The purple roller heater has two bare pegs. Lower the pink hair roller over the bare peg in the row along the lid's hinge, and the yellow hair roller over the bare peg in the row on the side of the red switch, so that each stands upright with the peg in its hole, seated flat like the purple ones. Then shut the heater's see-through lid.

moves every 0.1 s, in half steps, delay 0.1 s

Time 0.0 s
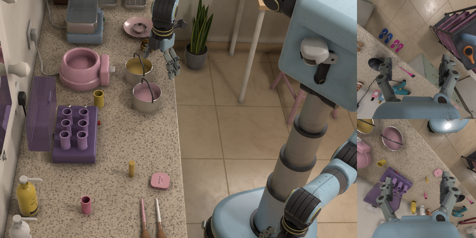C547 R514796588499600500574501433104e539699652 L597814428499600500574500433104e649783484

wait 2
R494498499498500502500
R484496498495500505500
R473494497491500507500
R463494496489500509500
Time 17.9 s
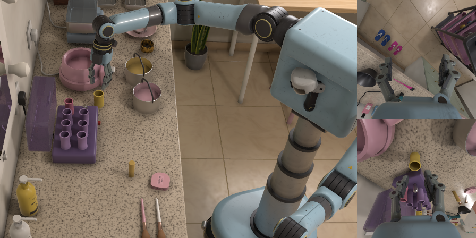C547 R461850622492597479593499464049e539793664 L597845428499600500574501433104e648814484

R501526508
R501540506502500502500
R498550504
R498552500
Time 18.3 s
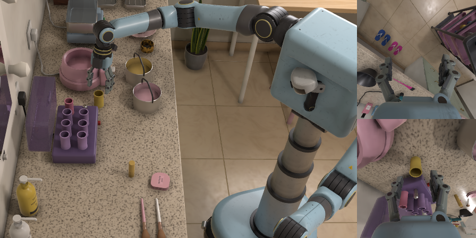C547 R461857623492598479593500464064e540795663 L597844428499600500574501433104e648814484

R498544496
R500534496
R500526496
R500514498
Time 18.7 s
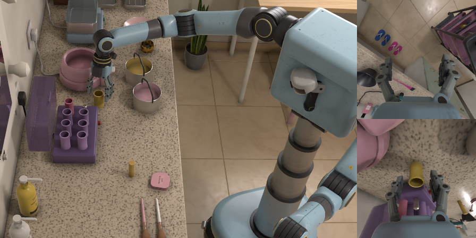C547 R461867623492598480593500464064e541803658 L597845428499600500574500433104e648814484

hold
hold
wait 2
R500500500500498500460
hold
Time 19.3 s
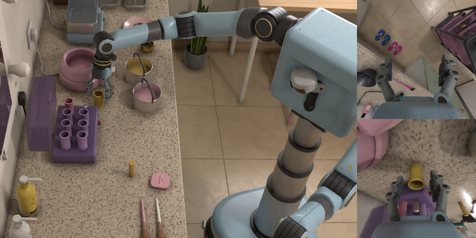C547 R461867623492598480593500464064e541804658 L597845428499600500574501433104e648814484

hold
hold
hold
hold
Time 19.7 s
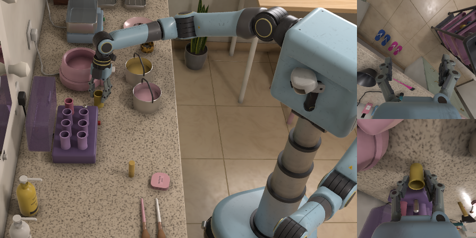C547 R460868623492598480594500465035e540804658 L597845428499600500574500433104e648814484

hold
hold
R502496500
R502482502
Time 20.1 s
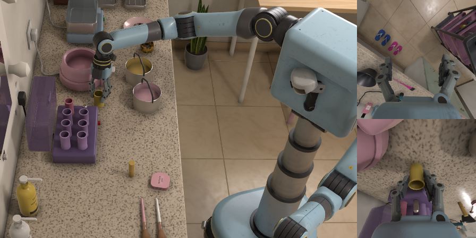C547 R460867623492598480594500465034e541804658 L597845428499600500574501433104e648814484

R500468500500504500500
R497456492500512500500
R494450485498522500500
R489456479498530500500
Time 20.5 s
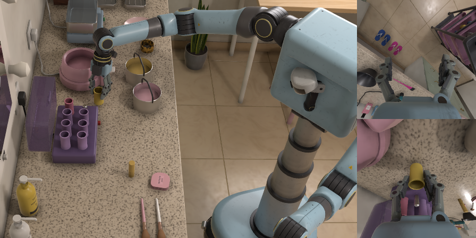C547 R460862622491598480592501461034e540801660 L597844428499600500574500433104e648814484

R487466475500536498500
R487472471500538498500
R487472471500538500500
R489472473500536500500
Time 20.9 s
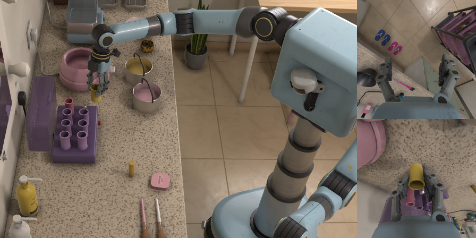C547 R457853616486598483577500436034e538801657 L597845428499600500574500433104e648814484

R489472473500536500500
R489472473500536500500
R489472473500538500500
R489472473500538500500
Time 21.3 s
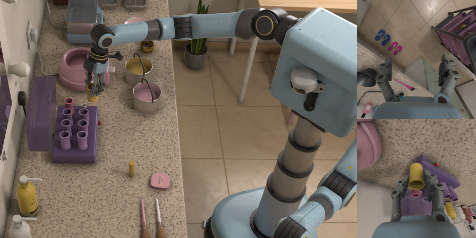C547 R455847610482598487557500418034e536803650 L597845428499600500574500433104e648814484

R489472473500536500500
R489472471500536500500
R489472473500536500500
R489472475500536500500
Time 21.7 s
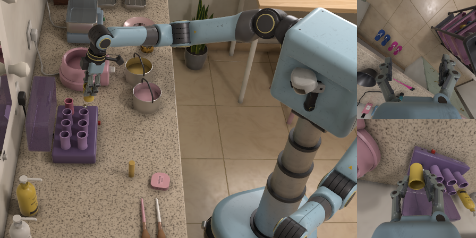C547 R452842605479598492536500407034e534805643 L597845428499600500574500433104e648814484

R489474475500534500500
R493478479500528500500
R496484484500520502500
R497490492500512502500
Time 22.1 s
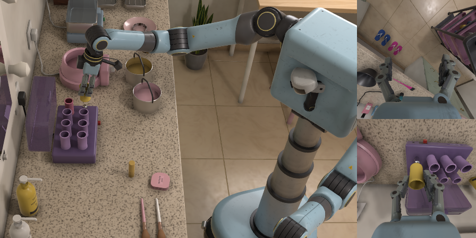C547 R450837599478597497510499400034e531805633 L597845428499600500574500433104e648814484

R498496498500506500500
hold
hold
hold
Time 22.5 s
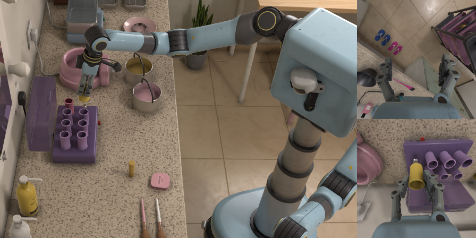C547 R450836599478597498506499400034e531805631 L597845428499600500574500433104e648814484

R500508502
R500518502
R500528502
R500534502
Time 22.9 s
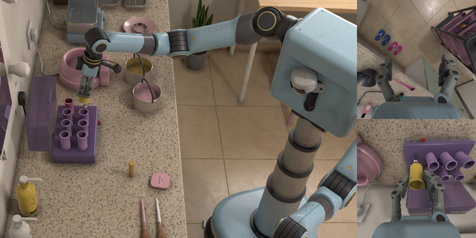C547 R450840599478597498506500400034e532806632 L597845428499600500574501433104e648814483

R500540502
R500544500
R500544500
R500544500
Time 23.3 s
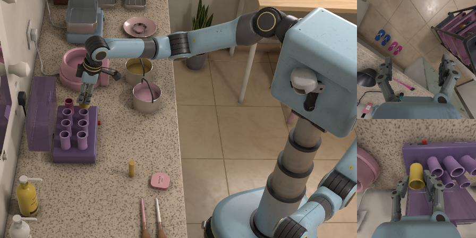C547 R449848599478597498506500400034e533808632 L597845428499600500574501433104e648814483

R500536500
R502526500
R502518500
R502512500
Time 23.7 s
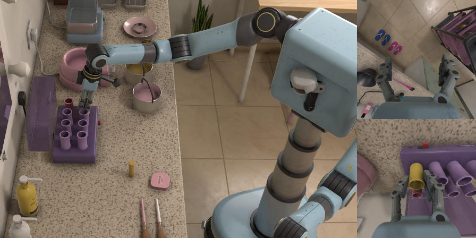C547 R449855599477597498506500400034e534811631 L597845428499600500574501433104e648814484

R500508502
hold
hold
R500502500500500498510
R500498500500500498508
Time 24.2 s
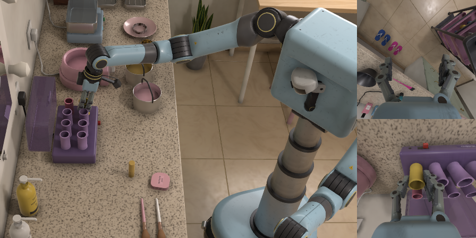C547 R450855599477597498506500400034e535811631 L598845428499600500574501433104e648814484

R500494500
R502490502
R502480502
R500468502
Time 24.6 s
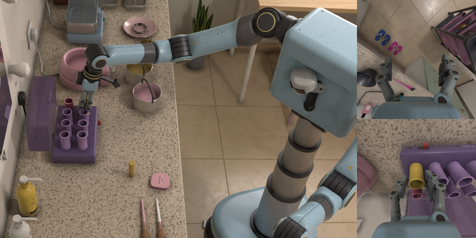C547 R450855599478597498506499400042e534811631 L597845428499600500574501433104e648814484

R500450500
R500438500502498502500
R493434495506488503500
R487438489511478505500
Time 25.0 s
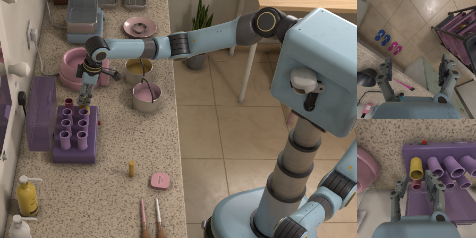C547 R449844599477597499508501400042e532807631 L597845428499600500574500433104e648814484

R484450484513470507500
R484462484515468508500
R482468484515466510500
R482470484515466510500
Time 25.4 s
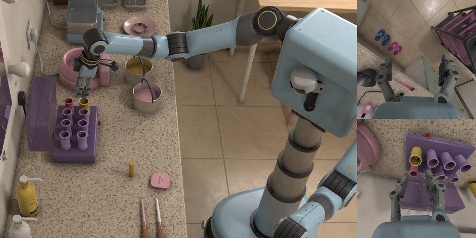C547 R446835596473596502526510404042e530805626 L597845428499600500574500433104e648814484

R482474484515468508500
R482478484515468508500
R484482482515466508500
R484486484515466510500
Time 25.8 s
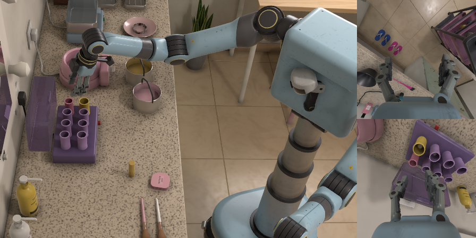C547 R442829592466594506550523417042e529803619 L597845428499600500574500433104e648814484

R482488484515466510500
R482490482515468510500
R482492482513468509500
R484494482513466509500
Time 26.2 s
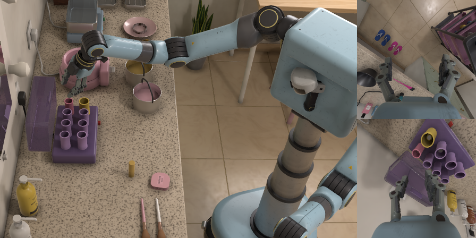C547 R438827588458591506567536435042e529803615 L597845428499600500574500433104e648814484

R484492484515466510500
R482492484515468510500
R482492484515468508500
R484492482515466508500
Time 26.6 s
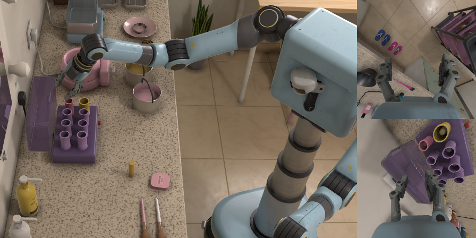C547 R434825585452587505578546458042e529803613 L597845428499600500574500433104e648814484

R484492482515466510500
R484492482513468511500
R484492484513468509500
R484492484513470509500
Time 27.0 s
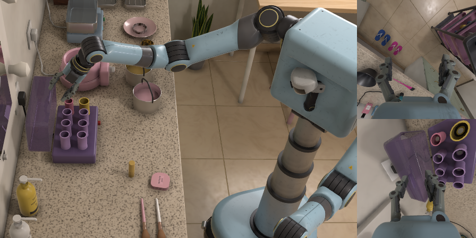C547 R431824581446584502582553481042e529803611 L597845428499600500574500433104e648814484

R488492487511476507500
R493494491509482505500
R495496495504488504500
hold
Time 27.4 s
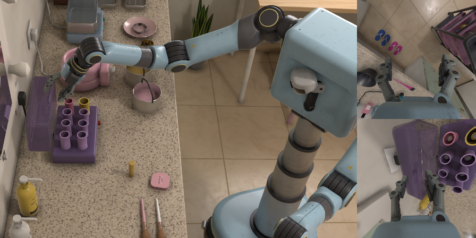C547 R428823578442582499582558501042e529802610 L597845428499600500574500433104e648814484

R500500500
R500500500500500500500
hold
hold
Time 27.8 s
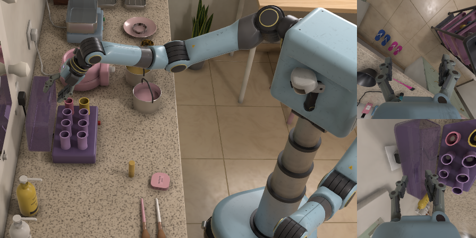C547 R427823578442581498581558503042e529802610 L597845428499600500574501433104e648814484

R498506500500500502479
R494514499
R492520497
R492520499500498502500
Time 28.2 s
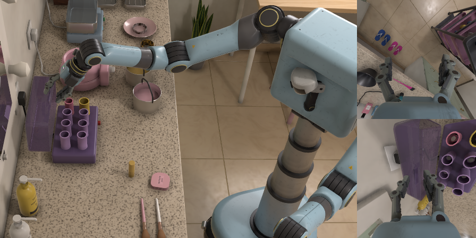C547 R427825578441581498581559503029e529802609 L597845428499600500574501433104e648814484

R504516502499498506500
R523514503499500510500
R545512505498502516500
R561516505499500522500
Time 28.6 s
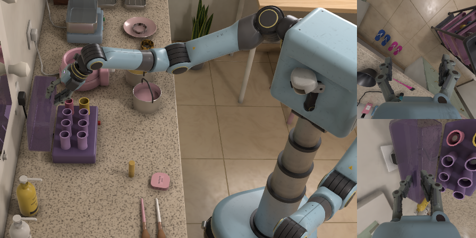C547 R429828578437577497577563504022e533810616 L597845428499600500574501433104e648814483

R569520506499500524500
R569526504499500522500
R567530504499500522500
R563536503499500524500
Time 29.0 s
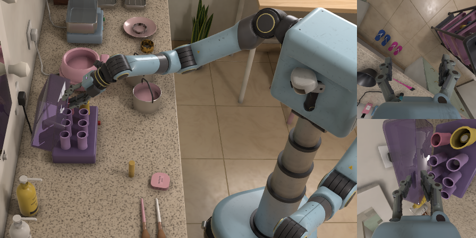C547 R443833579424565497565576503021e543823632 L597845428499600500574501433104e648814483

R559542503499500524500
R555546504499500522500
R551550502499500522500
R545554503499500524500
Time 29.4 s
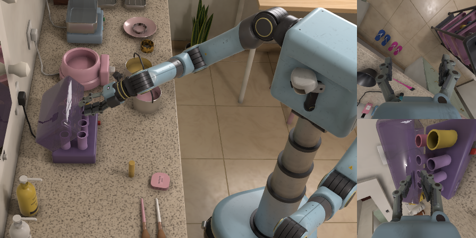C547 R455841579414550496550586503021e555831641 L597845428499600500574501433104e648814483

R539556504499502524500
R532552502499502522500
R526548501498500518500
R520542502498500516500
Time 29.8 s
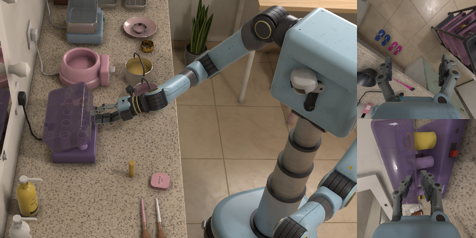C547 R462852579407537496537593502021e565838642 L597844428499600500574501433104e648814483

R514534500500500514500
R510528501499500510500
R506522501499500508500
R504516502501500506500
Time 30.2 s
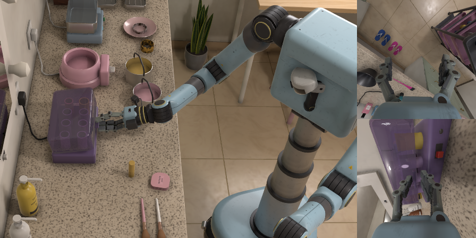C547 R465860579404526495526596501021e574843641 L597845428499600500574501433104e648814484

R504510500500500504500
R502506500
R502506502500500502500
R502506502500500504500
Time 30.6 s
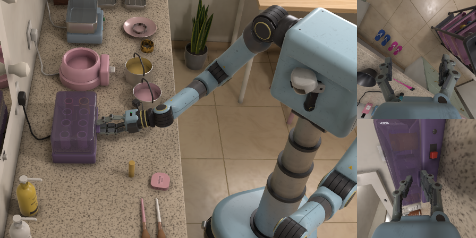C547 R466862579403524495524597501022e575844640 L597845428499600500574501433104e648814484

R502506500
R502504500498500502500
R500504500
R500508502500500502500
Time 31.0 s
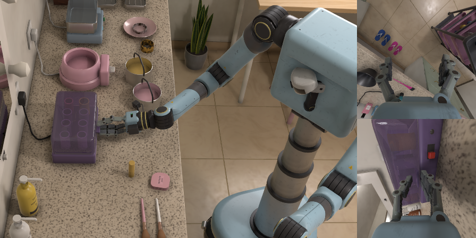C547 R466864579403522495522598501021e576844639 L597845428499600500574501433104e648814484

R502508500
R504508500500500502500
R502504500
hold
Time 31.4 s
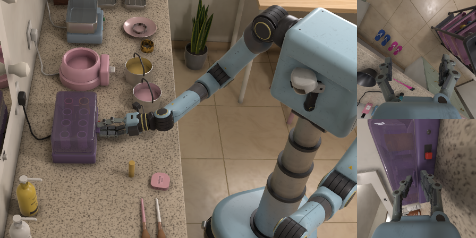C547 R466866579402520495520598501021e577845638 L597845428499600500574501433104e648814484

hold
hold
R512496501500500500529
R529492503
R543484503500500498500
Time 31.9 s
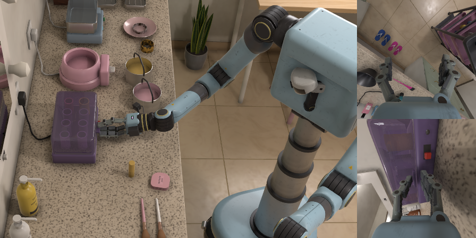C547 R468865580402521495521598501025e579845640 L597845428499600500574500433104e648814484

R551472504499500494500
R549446502500502484500
R545424503501500476500
R540418501501500474500
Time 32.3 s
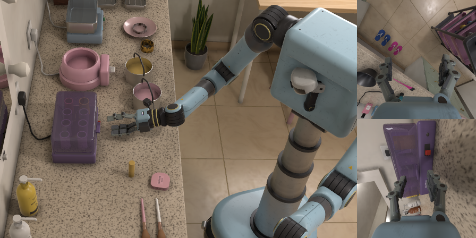C547 R477859580404526496526597501050e581845645 L597845428499600500574501433104e648814483

R538422502501500474500
R532432500501500478500
R524448499502498484500
R512472501501500490500
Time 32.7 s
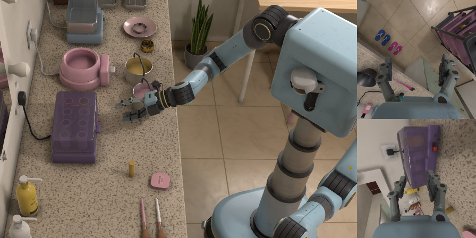C547 R485843580410543496543590501050e572838651 L597845428499600500574501433104e648814483

hold
hold
hold
hold
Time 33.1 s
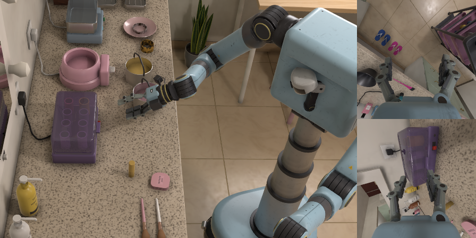C547 R487839580412547496547588502050e569836651 L597845428499600500574501433104e648814483

hold
hold
hold
hold
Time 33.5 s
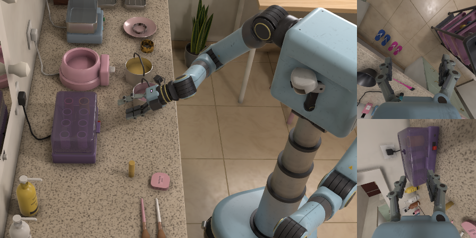C547 R487839580412547496547588502050e569836651 L597845428499600500574501433104e648814484

hold
hold
